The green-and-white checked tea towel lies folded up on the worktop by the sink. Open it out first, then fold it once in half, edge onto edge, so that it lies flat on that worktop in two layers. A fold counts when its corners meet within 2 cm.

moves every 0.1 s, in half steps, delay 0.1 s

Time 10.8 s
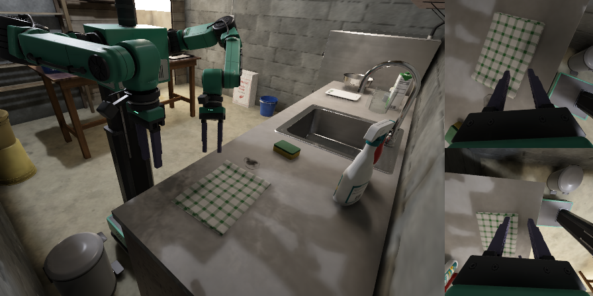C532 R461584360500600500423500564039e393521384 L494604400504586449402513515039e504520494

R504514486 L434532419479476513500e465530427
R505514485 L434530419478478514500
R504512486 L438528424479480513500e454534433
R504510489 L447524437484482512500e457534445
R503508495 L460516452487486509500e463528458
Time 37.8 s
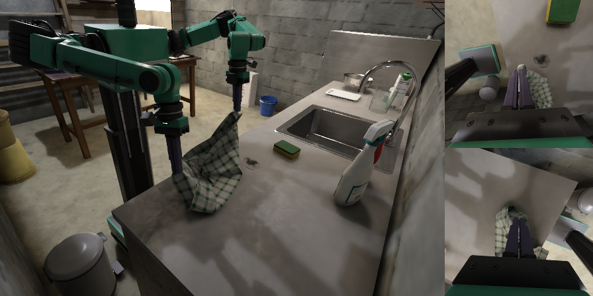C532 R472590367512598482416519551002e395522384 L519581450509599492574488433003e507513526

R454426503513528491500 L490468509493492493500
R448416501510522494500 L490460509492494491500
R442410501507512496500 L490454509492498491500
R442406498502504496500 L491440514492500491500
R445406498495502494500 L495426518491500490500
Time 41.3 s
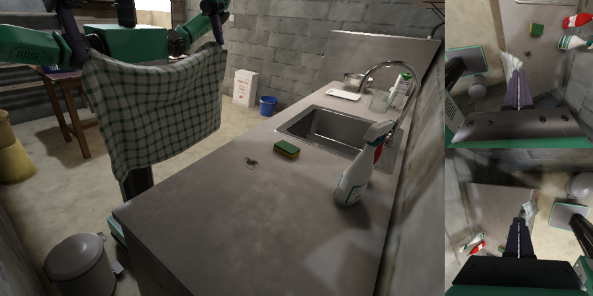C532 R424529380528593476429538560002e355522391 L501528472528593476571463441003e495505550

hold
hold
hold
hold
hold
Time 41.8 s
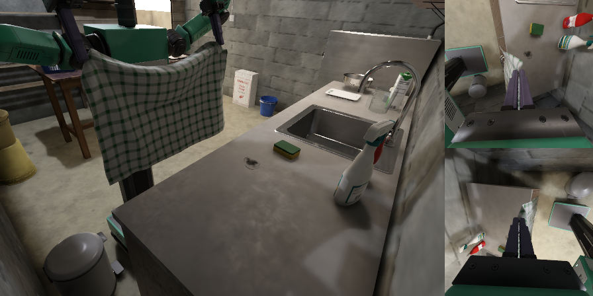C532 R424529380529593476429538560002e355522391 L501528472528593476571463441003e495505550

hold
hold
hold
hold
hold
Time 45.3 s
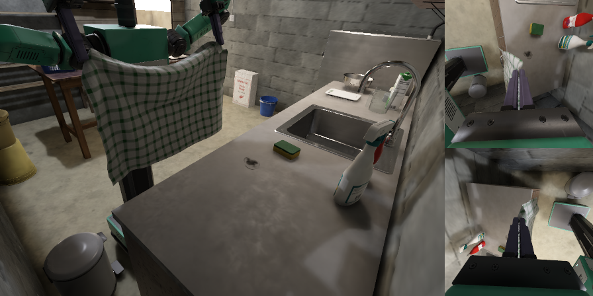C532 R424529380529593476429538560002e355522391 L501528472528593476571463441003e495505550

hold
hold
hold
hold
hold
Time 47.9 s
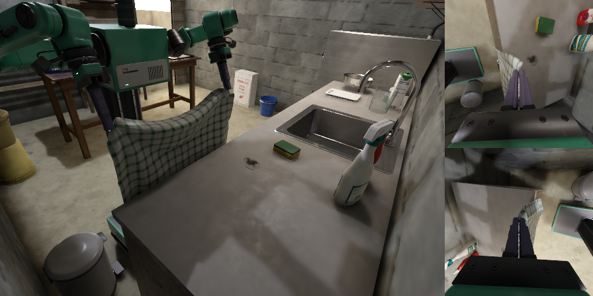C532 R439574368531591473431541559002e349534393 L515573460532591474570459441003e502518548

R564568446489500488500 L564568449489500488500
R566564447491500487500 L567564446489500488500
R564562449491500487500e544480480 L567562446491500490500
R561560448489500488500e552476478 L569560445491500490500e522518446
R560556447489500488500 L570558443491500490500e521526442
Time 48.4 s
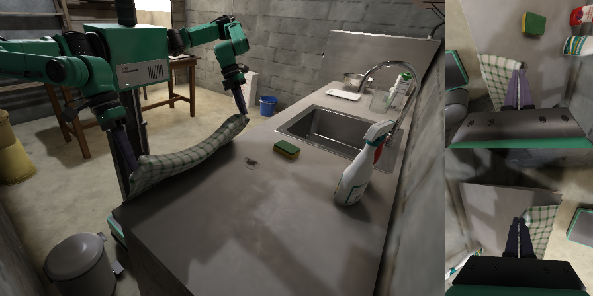C532 R454590356539586467434551556002e360529387 L530590447539586468566450444003e507519536

R558556451491500490500 L572558442491500490500e518528439
R558552454491500490500 L573552441491500490500
R557550452491500490500 L575552439491500490500
R558550451491500490500 L575550439489500488500
R561548451489500488500 L573546441488500487500
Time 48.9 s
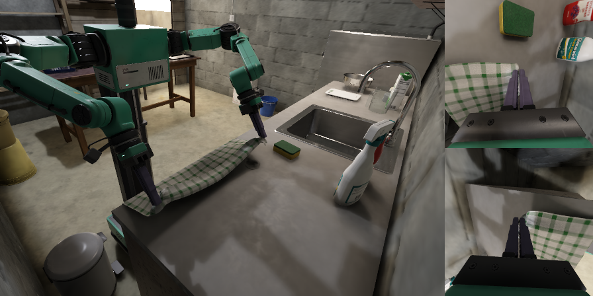C532 R469606343545580461439560552002e377530383 L550605431545580462562441448003e511527519

R561542451488500487500 L569540445488500487500
R558534454490500485500 L563536450488500487500
R558530454488500484500 L560532453487500485500
R558528454485500484500 L558530454485500484500
R554524458487502485500 L552524456487500485500
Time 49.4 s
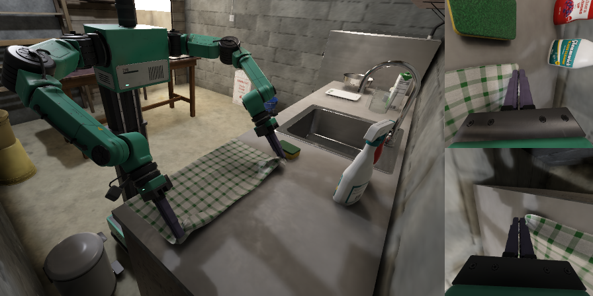C532 R484617330554570454446571545002e393539383 L566616417554570454554429454003e509540504

R546518465488502487500 L543518464488498487500
R528506478492500491500 L525508480492498491500
hold
hold
hold
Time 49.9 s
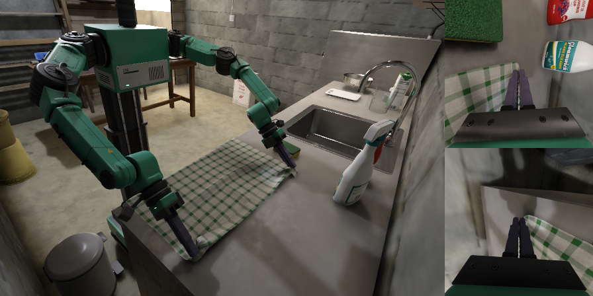C532 R491620324558565451450576542002e400545384 L572620412558565451550424458003e506546497

L497494503499500499500
R500498503
L499498501
hold
hold
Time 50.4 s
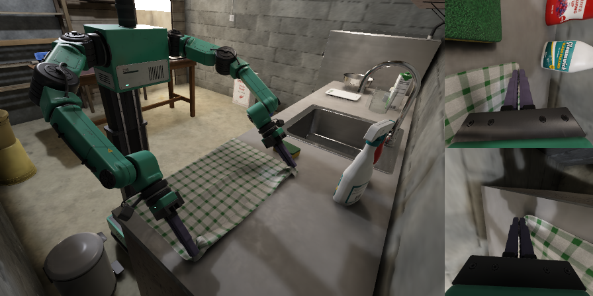C532 R491620324558564451451576542002e400546384 L572619412559564451549423459003e506546497

hold
hold
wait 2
R509496498
R515496492500500500520 L496498504500500500520
R509500495
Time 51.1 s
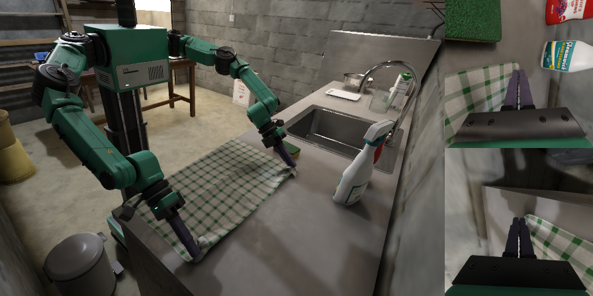C532 R493619323558565451451576542002e402548385 L572619412559564451549423459003e506546497

hold
hold
R497492505 L496492504
R495472507 L494474505
R492452509499500499518 L491454508500500500518e509464513
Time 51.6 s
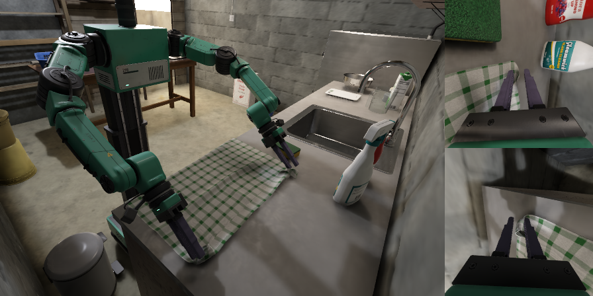C532 R493618323558564451451576542022e401547385 L572618412559564451549423459023e507545498

R482444519 L481444517
R473448524e471442488 L473448524
R478468520 L478468520
hold
R498500504
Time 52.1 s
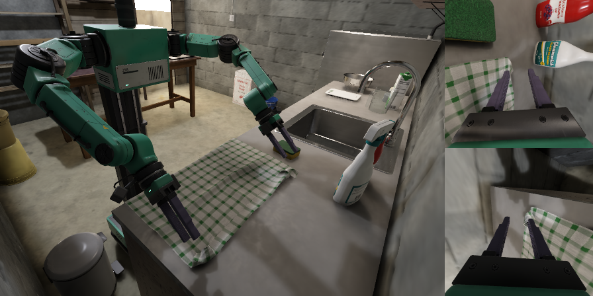C532 R489608326559564450451577541040e395536383 L568608416559564451549423459041e509535505

hold
hold
hold
R497494505 L497494503
R500494506
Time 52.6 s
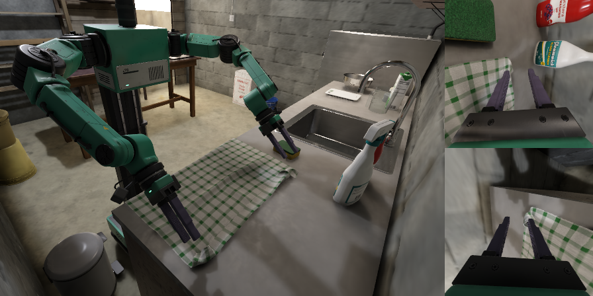C532 R489608326559564451451577541040e395536383 L569608415559564451549424459041e509535504

hold
hold
hold
hold
R498492504e504498502 L497492503e498496494
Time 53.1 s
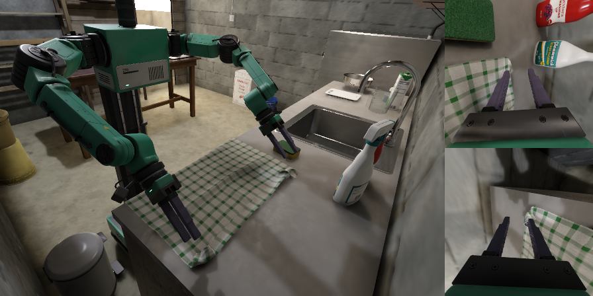C532 R489608326559564451451577541040e396536383 L569608415558565451549424459041e509535504

R498480504e506486500 L497480503e498482494
R496466504e506470500 L497464503e498468494
R497456505e504460502 L497456503e499460496
R498454504e506460500 L497456503e499462496
R498466504e506472500 L496468504e499472496
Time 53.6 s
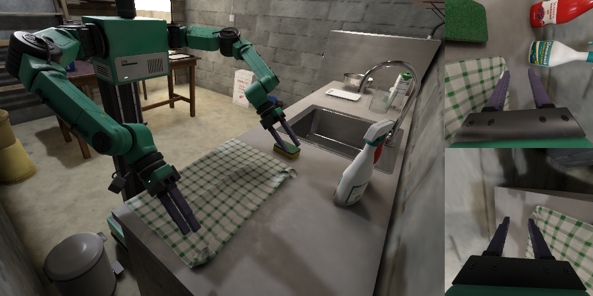C532 R489600326559564451451577541040e396527383 L568599415558564451549424459041e509527504

L498484504
hold
hold
R498496504
hold
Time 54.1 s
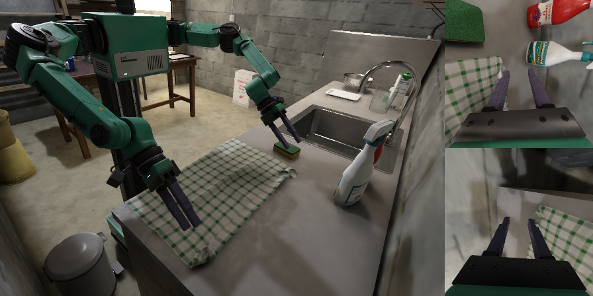C532 R489598326559564451451577541040e396526383 L569598415558564451549424459041e509525504

R491498508500500500503 L493498507
R467504524e472498495 L476504524499504499500e508502530
R441510542499500499508e441494494 L458512546497506497500e512512564
R421512559497500497500e415502495 L444514563497508497500e510522587
R414514568496500496504e399522504 L436514570496510496500e503534597
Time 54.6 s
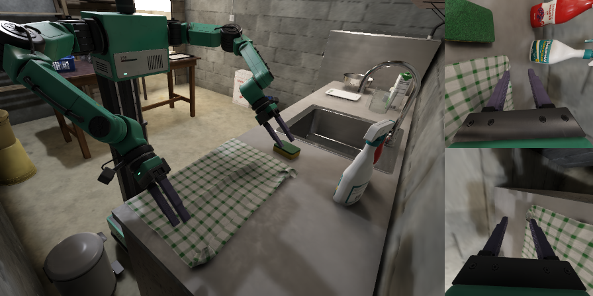C532 R479600333560563450452578541048e383525382 L561600423557563448547422458041e511527516

R411516571493502493500e396536515 L436518570496512496500e494540596
R417516563493502493500e405534523 L442520564496512496500e486540587
R450508537496500496500e439526519 L465512539e488526550
R484502512e475522511
Re490522506
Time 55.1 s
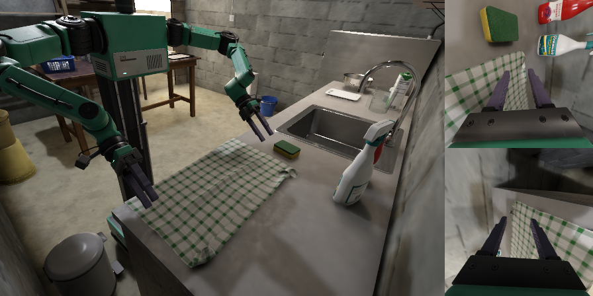C532 R463602346562558447456581538052e363532386 L550603435555560442541420457041e509534534

Re494520505
R499500501e493520507
Re491522508
Re491522508
Re494524508
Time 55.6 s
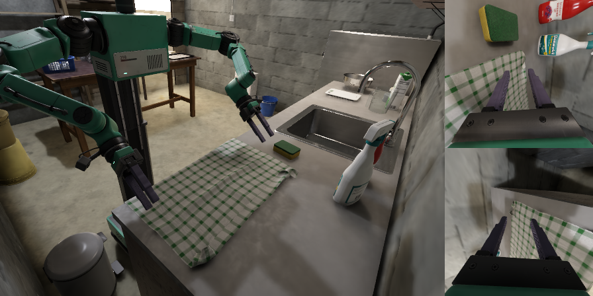C532 R463603345562558447455581538052e361538388 L550604435555560442541420457041e509534534

Re497526508
Re495528510
Re494528511 L499500501
Re493532514
Re493536517
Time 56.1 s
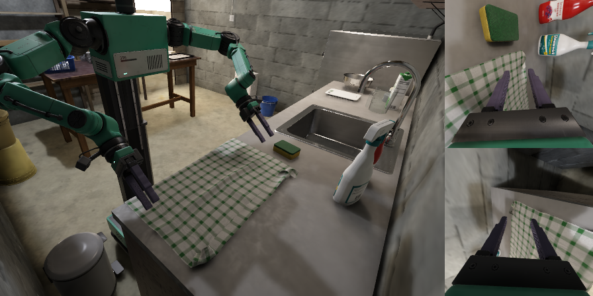C532 R463603345562559448455581538052e359545391 L550604435555560442542420456041e509534534

Re496540520
Re497546524
Re498550528
Re501556534
R500496503e505560539
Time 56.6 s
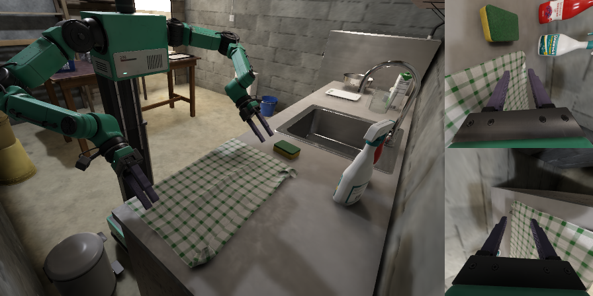C532 R463603345562558448455581538052e357556398 L550604435555560442542420456041e509534534

Re510564545
Re517564549
Re525564553
Re531562556
R494500505499500499505e529556560 L494500505499502499500
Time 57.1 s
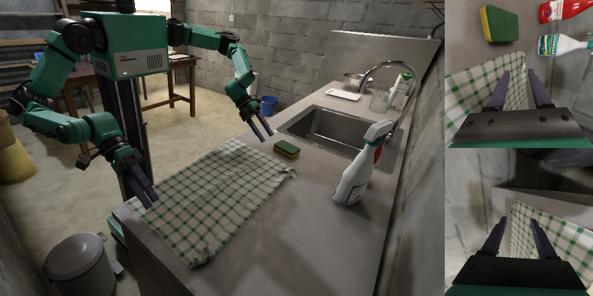C532 R463603345562558448456581538052e362573411 L550604435555560442541420456041e509534534

R464508529496500496500e483532568 L474508528497506497500e488516535
R437512553492500491510e436506573 L454516551497510497500e476524564
R439508554491500490500e434492561 L453510552496510496500e475518559
R455504540492500491500e455490545 L462504539496508496500e482510540
R470506527493500493500e468490533 L474506525496506498500e485506529
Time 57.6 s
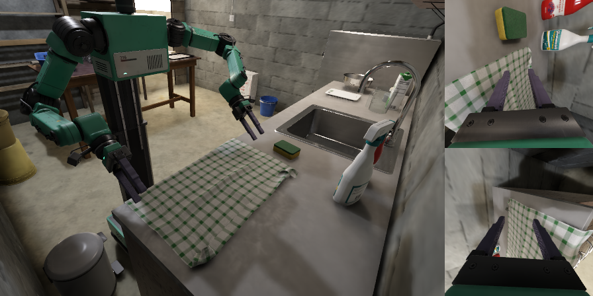C532 R450605356566551444461586533062e351575428 L540606445552557436536418456041e505538546

R476510521495500494500e468488531 L480510520497506500500e483508529
R475508523495500494500e468484531 L479510521499506499500e475520535
R469506528493500493505e467480532 L473508524499506499500e468530539
R465504533493500493500e467478532 L471506528497506497500e464532540
R465504533493500493500e470478529 L474508528497506497500e462530536
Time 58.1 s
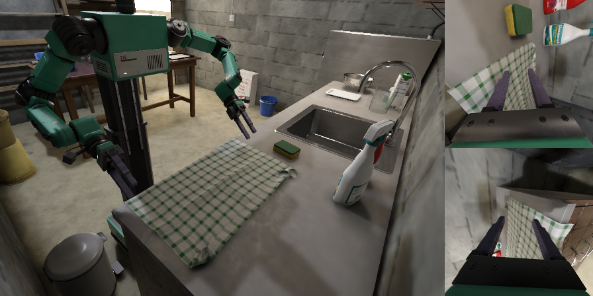C532 R444607362568544442466590528067e343571436 L535609450549555433533417456041e498543556

R467504529495500491500e470476527 L477510526497504497500e463528533
R467508526496500493503e472472522 L480512523496504498500e463524530
R464510529496500496500e470468521 L479516521497504500500e462524526
R460510536496500496500e469462522 L479522521499504499500e460528522
R462510536e472466520 L483528517e464532513
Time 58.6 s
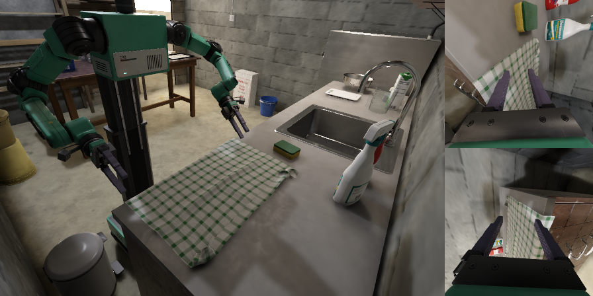C532 R435610370571538441471592525070e335563443 L530613456547553430530415456041e488550563

R467508529e479472516 L488530513e469532504
R481504517e488482511 L493524507
R493502507500500500500e496492504
hold
L500500500
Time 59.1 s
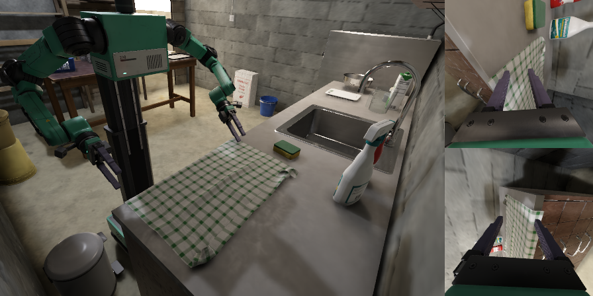C532 R430611375571537440472593524070e332558445 L528618458547553429529415456041e484554564

hold
hold
hold
R499502499 L500500497
hold
hold
